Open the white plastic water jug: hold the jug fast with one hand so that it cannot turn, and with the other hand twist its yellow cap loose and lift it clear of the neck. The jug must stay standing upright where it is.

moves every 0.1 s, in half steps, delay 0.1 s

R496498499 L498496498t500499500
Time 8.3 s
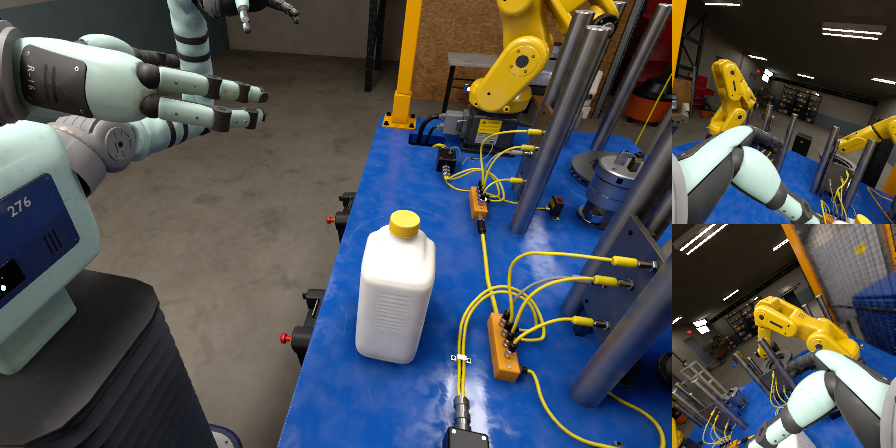C538 R475522325555525580580512441081t513490603i518589604m503590605e409526237 L471530444555540427417516447081t513510603i518411604m503411605e414589475

R504510503507502505500 L508508501506506501500t500495501i500505501m500505500
R518528514516508514500 L525524507516514502500t500496501
R527548519525512525500 L543542509524524501500t500493501i500505501m500505500
R527560521534514532500 L557554505530532500500i500505500m500505500
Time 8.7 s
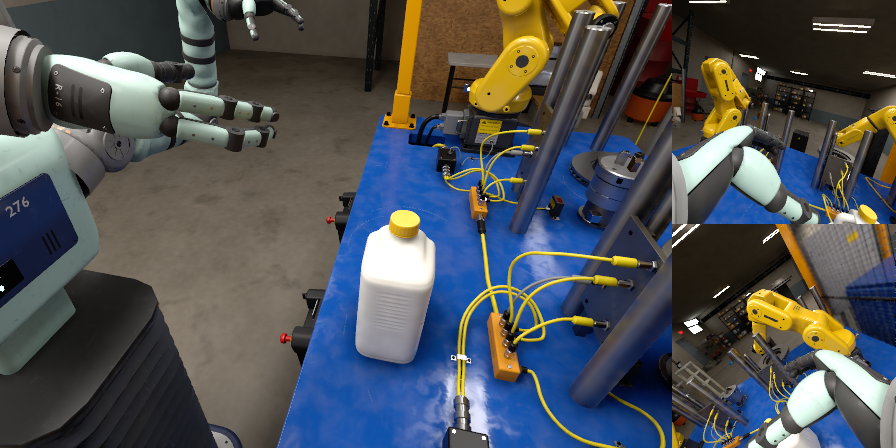C538 R478526327556523579576523440081t513490603i518589604m503590605e412527238 L474535445549547426413519455079t513506604i518416605m503415605e415590475

R522564517541518537500 L562558494534538498500t500498500i500501500m500501500e543520476
R516562512543518539500 L562556480536542496500t500490501i500507501m500504500e553518471
R511560509543518541500 L559554469535544492500t500499500i500501500e555514469
R509558507541518541500 L556550461535544488500t500490501i500507501m500504500e554510467
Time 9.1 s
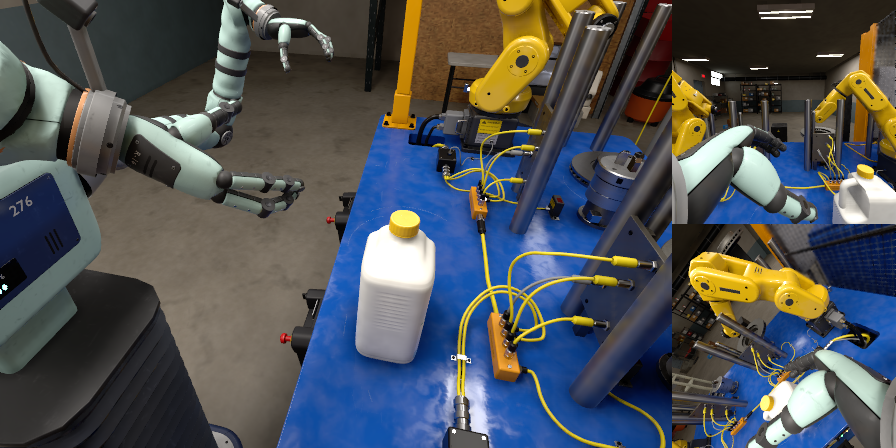C538 R484542331561515577552566446081t513490603i518589604m503590605e423535243 L490551442525567430405529494065t513498605i518422606m504419605e428596468

R507554509541518541500 L551544455532546486500t501480499i500513500m500508500e556506463
R505554509543520541500 L548540450530546484500t500503499i500498499m499500500
R507552509543520539500 L547536444530546482500m500498500
R507550507543518539500 L543532440528546480500i500491499
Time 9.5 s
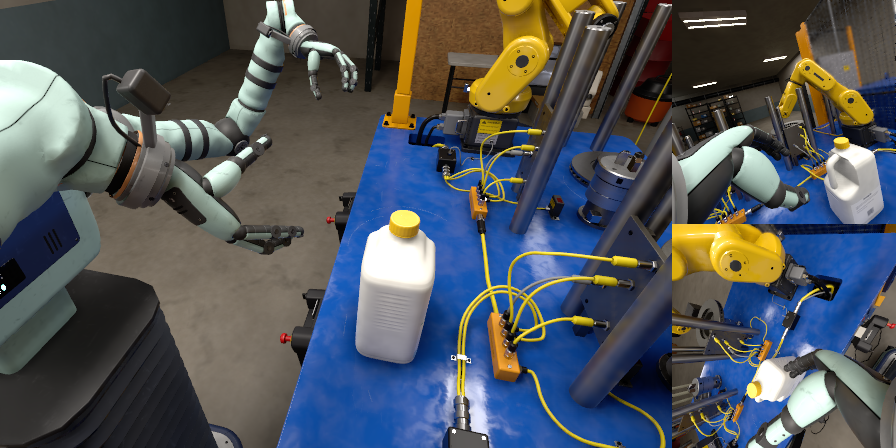C538 R486555334569511572520592466081t513490603i518589604m503590605e430545244 L501561432510581442414536535059t513495605i518424606m503422605e439596460

R505550507543518541500 L538528437526546479500e556498451
R505548507543518541500 L536524433525546475500e558496444
R507548505541518539500 L534518431525546475500e552492445
R507548505541518539500 L530514430523546475500e549488443
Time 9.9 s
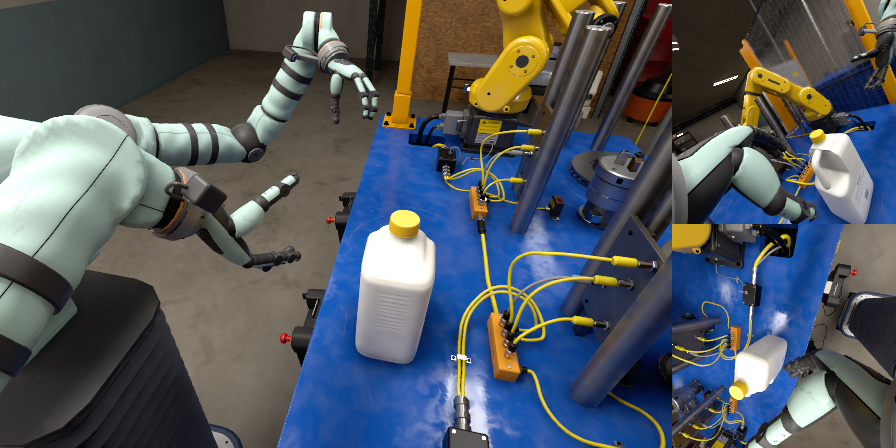C538 R488565335574511566491599493081t513490603i518589604m503590605e433555245 L509567420506589454436539566068t513501604i518420605m503420605e449595452

R505548507543518541500 L525512428521546473500e547488442
R505548507543518541500 L523510429521546471500e543484442
R505548507543518539500 L521508429521546471500e539482441
R507550507543520539500 L517504427519544471500e535478443
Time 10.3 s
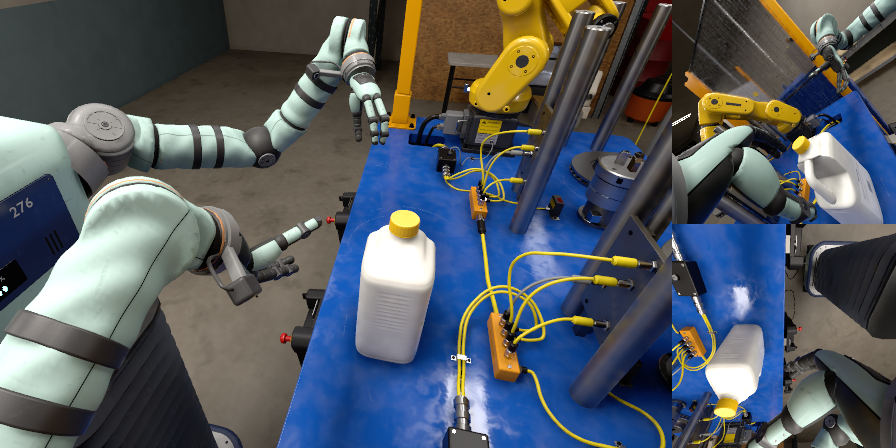C538 R490576337579516559462588527081t513490603i518589604m503590605e435571246 L516571405510594467472535589068t513501604i518420605m503420605e459592440

R507552507543520539500 L515502426519544471500e528472452
R507552509543518539500 L511500426519546471500e525466461
R509554509543518539500 L509498426515544474500e523470457
R511558511543518539500 L507498425511536476500
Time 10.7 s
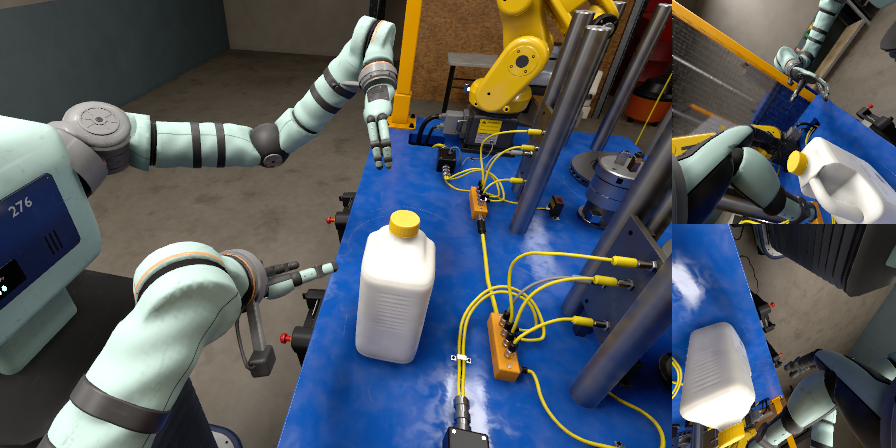C538 R493590339581524553444554562081t513490603i518589604m503590605e433594249 L521572388521595475516522596068t513501604i518420605m503420605e467584428

R516562512543518539500 L507502425511532478500
R518566512543518541500 L505510431511532478500e516484452
R520570516539518537500 L503516445509532479500e509490463
R527574521534516530500 L503522463510530481500e507494473
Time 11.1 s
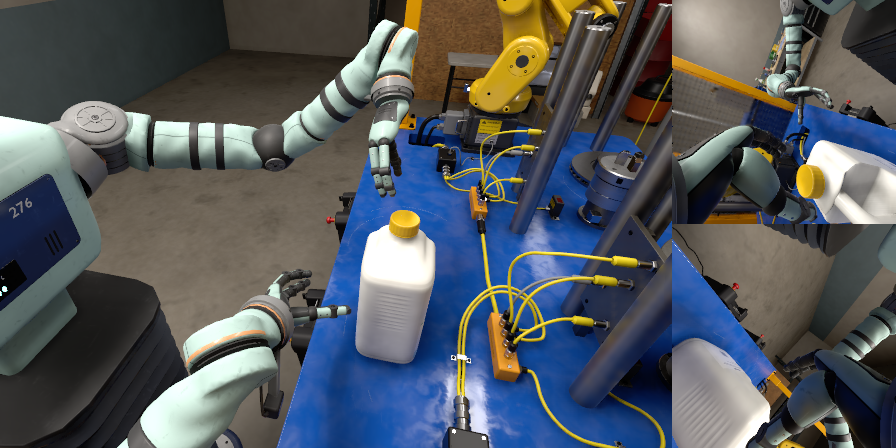C538 R498606342580532551443513581081t513490603i518589604m503590605e427612257 L523575373530593477542509590068t513501604i518420605m503420605e470582418

R531566524523510519500 L503522477508526483500e504496483
R531548524 L502522488504520487500
R522526517500502500500 L500512496503512494500
R509508507 L498504498
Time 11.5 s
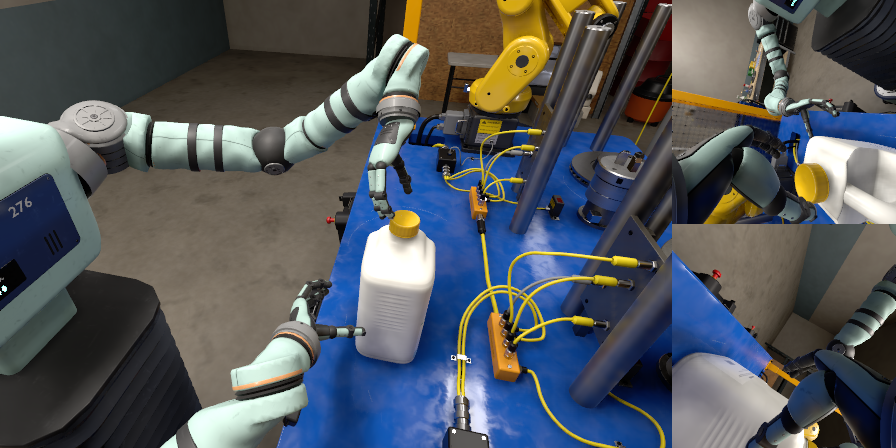C538 R504617347579535551446499584081t513490603i518589604m503590605e426618264 L525579370534591476555501583068t513501604i518420605m503420605e470582416

hold
L494496499500500498500
hold
L498496498500500500500
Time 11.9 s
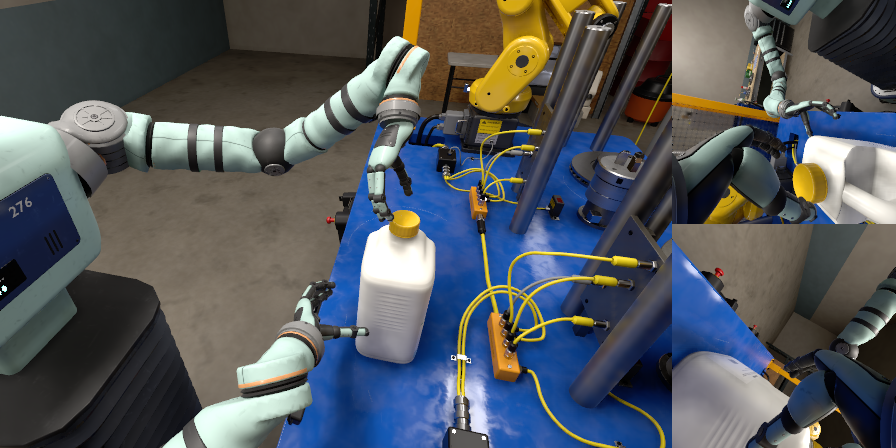C538 R505617347579534550447500584081t513490603i518589604m503590605e427618266 L524580369535591476556500583068t513501604i518420605m503420605e470582416

hold
hold
hold
R496496499
R496494497 L492494499
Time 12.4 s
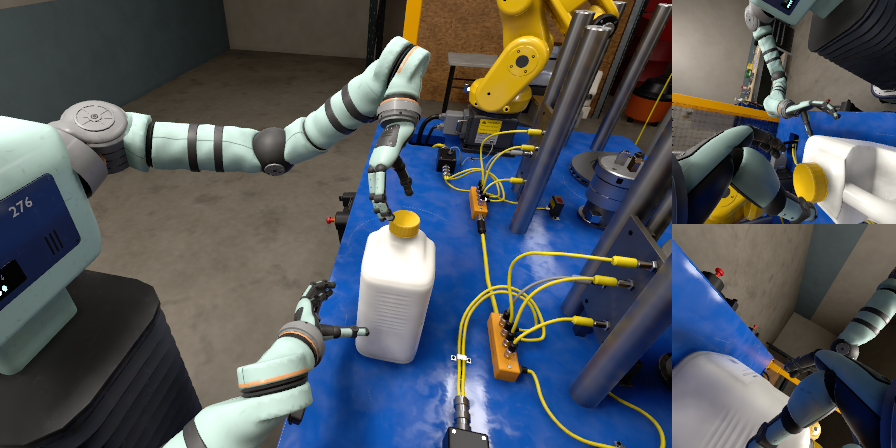C538 R505617347579534550446500584081t513490603i518589604m503590605e427618266 L525580369535591476556500583068t513501604i518420605m503420605e470582416

R496494497
R496494499
hold
hold
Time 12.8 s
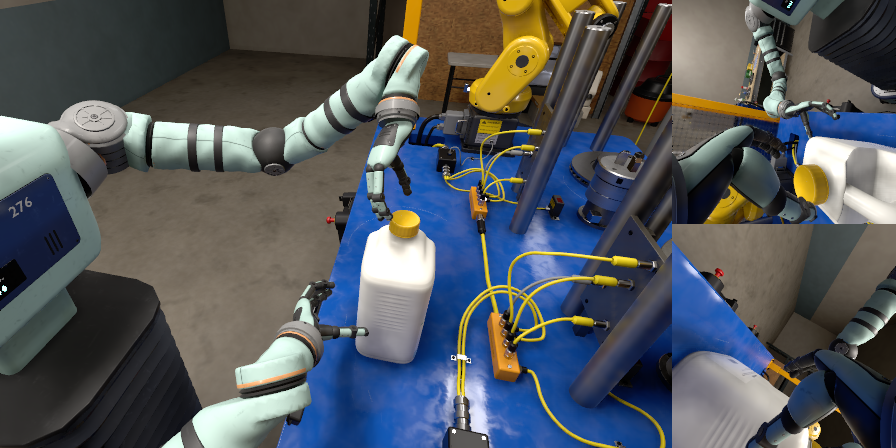C538 R505617347579534550447500584081t513490603i518589604m503590605e427618265 L524579369535591476556500583068t513501604i518420605m503420605e470582416

R509502507 L502506498
R522506515 L505516495
R531510520 L507524493
R533512524 L509526491t500496500i500503500m500503500
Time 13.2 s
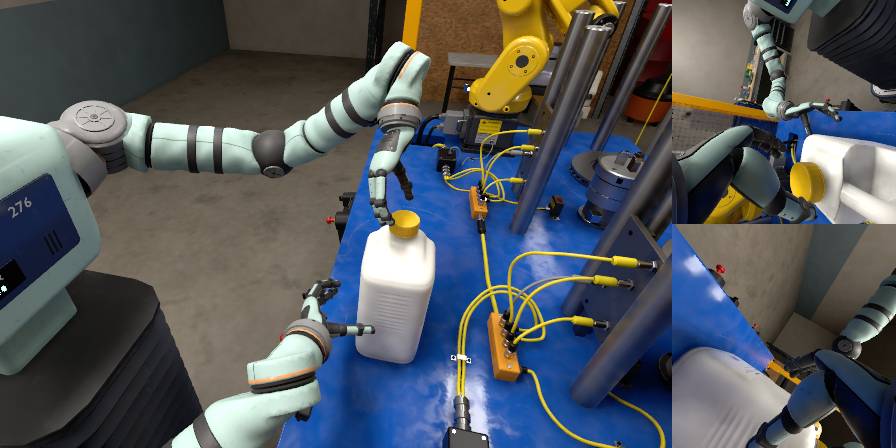C538 R508618349579534550446500584081t513490603i518589604m503590605e428617268 L525582369535591476556500583068t513501604i518420605m503420605e470583415

R531510520 L507522491t500495500m500501500
R522506513t500502501i500498501m500497500 L503516494t500485501i500509501m500505500
R509500507t500508501i500492501m500492500 L500508496t500495500i500504500m500504500
Rt500511501i500489501m500488500 Lt500495500i500504500m500505500
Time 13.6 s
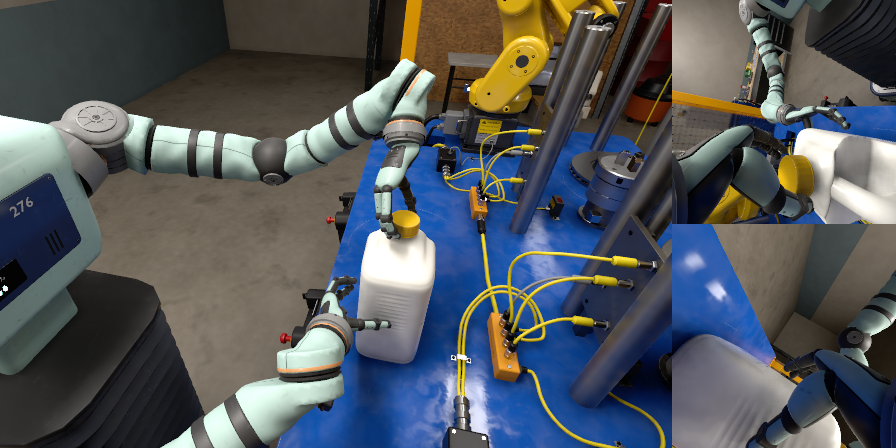C538 R515621354579534550446500584081t513491604i518588605m503588605e432614275 L528587367535591476556500583056t513493605i518426606m504423605e470586413

R496496499t500512500i500488500m500488500 Lt500502500i500503500m500505500
Rt500512500i500489500m500488500 Lt500502500i500504500m500505500
Rt500512500i500489500m500488500 Li500504500m500505500
Rt500507500i500498500m500498500 Li500504500m500505500
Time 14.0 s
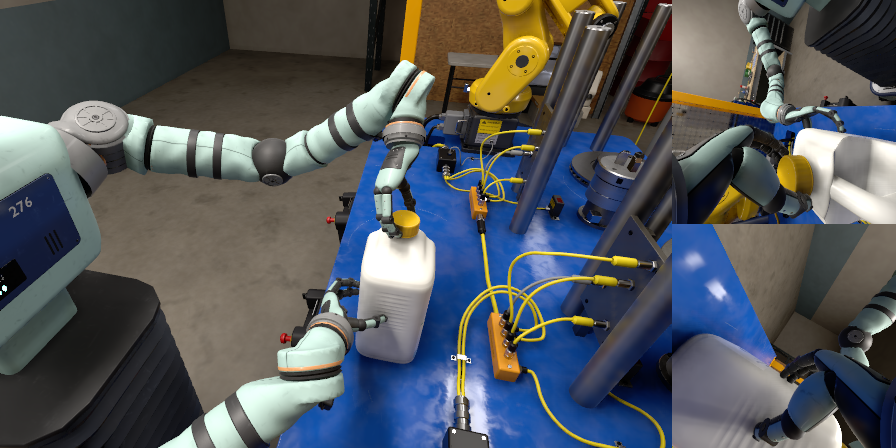C538 R515621354579534550446500584058t513503604i518572606m504576605e432614275 L527587367535591476556500583051t513494605i518431606m504430605e470586412

Rt500507500m500498499 Li500504500m500505500
Ri500501500 Li500505500m500505500
Rt500508500i500496500m500494500 Li500505500m500505500
Li500506500m500505500
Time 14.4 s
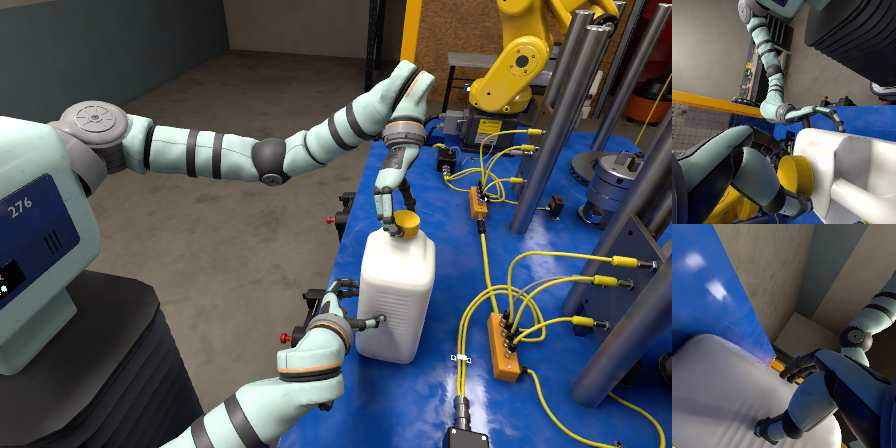C538 R515621353579534550446500584057t513505604i518573605m504577605e432614275 L527587367535591476556500583047t513494605i518435606m504435605e470586412

Li500506500m500505500
Li500501500m500505500
Lt500487499i500509498m500504499
Lt501473496i499517495m500507497
Lt503463491i499523492m500511495
L498498502500496500500
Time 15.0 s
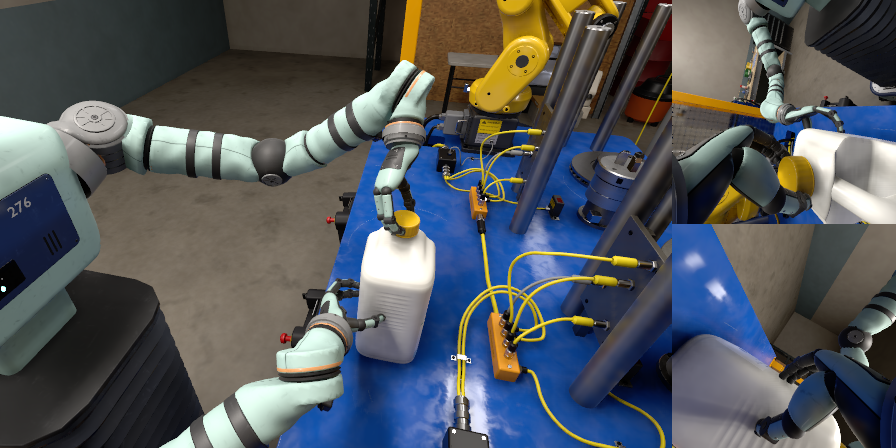C538 R514621353579534550446500584056t513505604i518571605m504576605e432614275 L527587367535591476556500583041t513492604i518439605m503439605e470586412

L498498500500478500500t503463490i499525491m500514495
L498500498500454500500t503464490e490540501
L498500496500428500500
Rt499509500i500497500 L500498496500408500500
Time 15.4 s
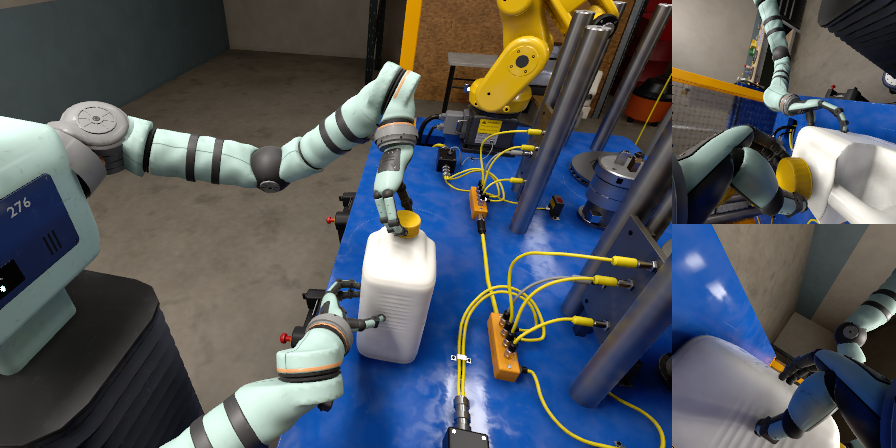C538 R515621353579534550446500584054t513505604i518569605m504574605e432614275 L527588367539591486535500594040t507492604i516440605m503439605e469590413

Rm500496500 L500496498500400498500t511463490i501523492m501514496e484540504
Rt500509500 L500496500500398498500
Ri500498500 L498498500500400500500e499510488
Rm500495499 L496498500500400500500
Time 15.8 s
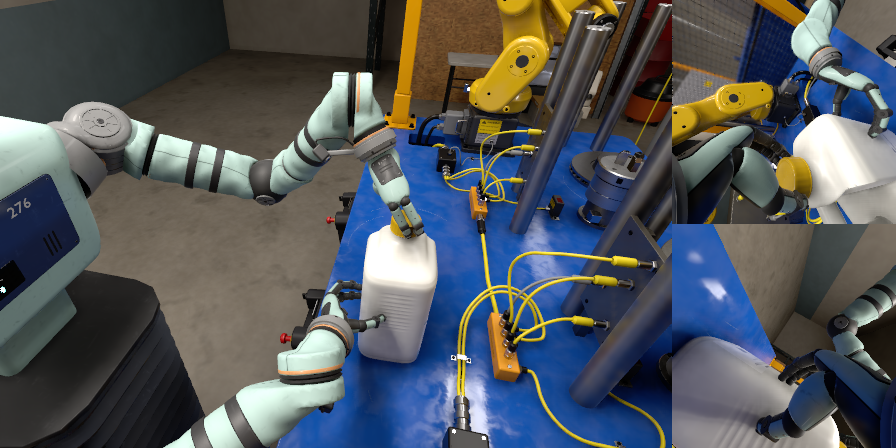C538 R515621353579534550446500584051t513507605i518568605m504574606e432614275 L528588366539591516464499593039t510491604i518439605m503438605e466598414

R499498504 L496498500500400498500e509490461
L498500502500400498500
L500500500500400500500
L500500500502400500500
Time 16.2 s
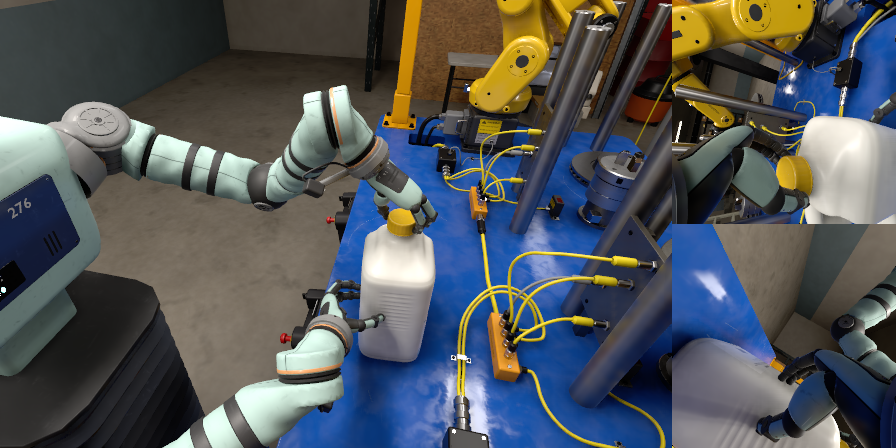C538 R514621353579534551446500584051t512507605i518568605m504574605e432614275 L528587367514591539406500535039t512490604i518439605m503438605e468595402

L502498500500400500500t506465490i499526491m501516495e486492369
L500500500500404500500
R498496502 L494500499504420501500t503464490i498525492m501514496
L492502497504442501500t502473494i497519495m500511497
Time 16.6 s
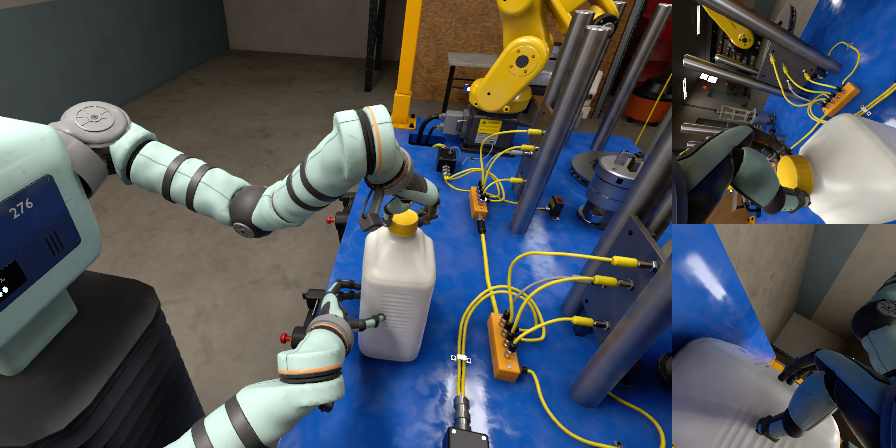C538 R515621353579534551446500584051t512507605i518568605m504574605e432614275 L529587368488591539404499473039t513490604i520439605m504438605e466593381

L489500495502468500500t500491499i499507499m500504499
R500498504 L491498495t500501500i501501500m500501500
Lt501503500i501501500m500501500
Lt501504500i501502500m500501500
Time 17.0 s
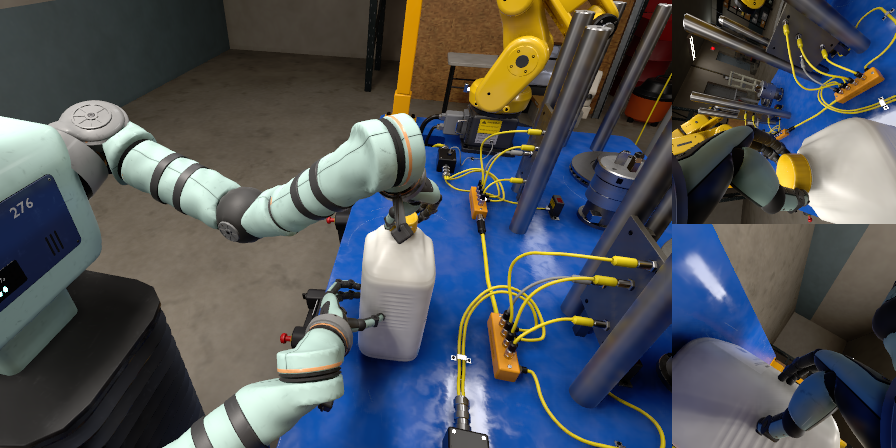C538 R515621353579534550446500584051t513507605i518568605m504574605e432614275 L528587367481591537411500454044t513490604i519433606m503433606e464588372

Lt500504500i501502499m500501499
R498496500 Lt500505500i500500499m500499499
L492498499t500507500i499495500m500495499
Lt500506500i498492500m500492499
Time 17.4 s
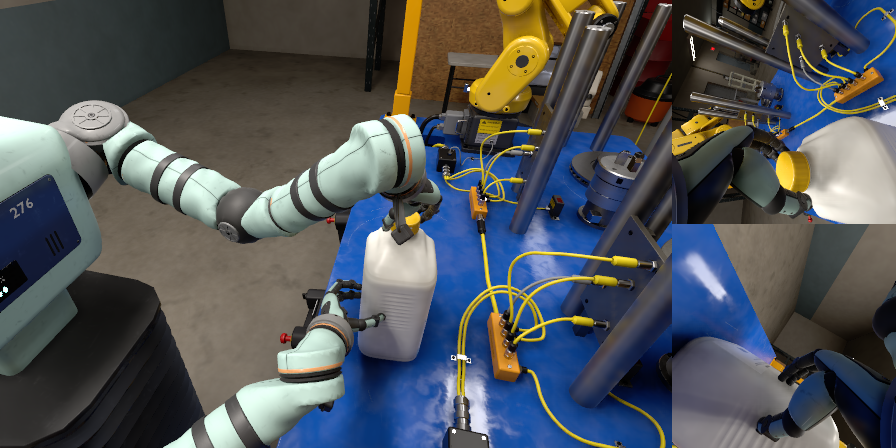C538 R515621353579534550446500584050t513508605i518568605m504573605e432614275 L528587367480591537411500454052t513494604i519429605m503429606e463588372

L494498499i498493500m501493499
L496498500500502500500t500501500
Rt500508499i500497499m500496500 L498498502500520500500i499500500m501500500e499514508
L497498504500544500500t500499500i500502500m500502500
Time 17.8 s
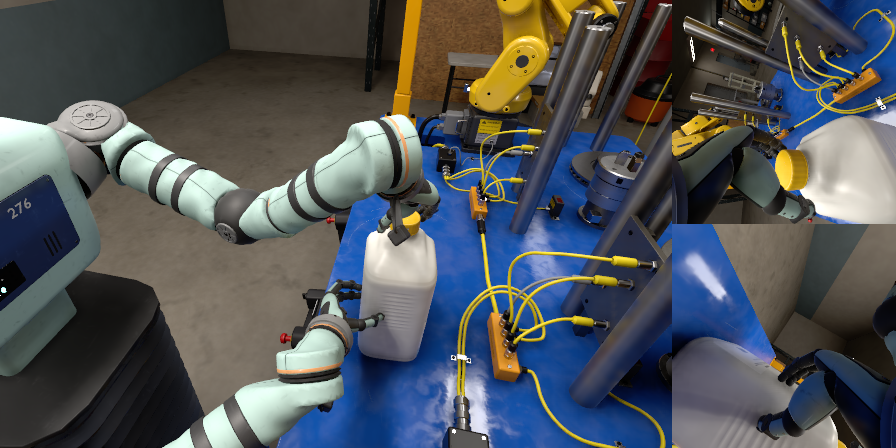C538 R515621353579534550446500584048t513509605i518567605m504572605e432614275 L528587367481591538410500456065t513499604i517422605m504422605e463588371

Ri500498500 L495496505500570500500
R499498504m500495500 L495496505500590500500e512546583
Rt499506500 L495498507500600500500
L493498509500602502500
